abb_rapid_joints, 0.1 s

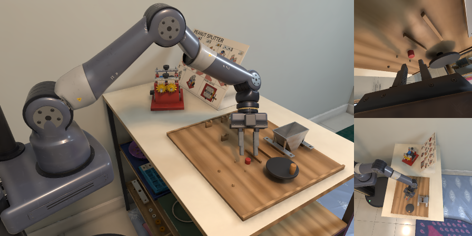R joints 22 66 56 -36 77 -54, 513 -316 900, -42 -44 -79, 72 -69 0, 31. Torso joints 550. Base. Camera -72 -687 1423, 54 67 -51, 76 -65 -3
MoveAbsJ [21.6,65.8,56.3,-35.6,77.0,-53.5], vmax, fine, tool0;
g_MoveTo 31.3;
Set_torso [550.2];
Set_base [0.0,0.0,0.0];

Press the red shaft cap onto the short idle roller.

MoveAbsJ [21.7,67.0,56.1,-36.0,75.9,-53.0], vmax, fine, tool0;
Set_base [0.0,-0.1,0.0];
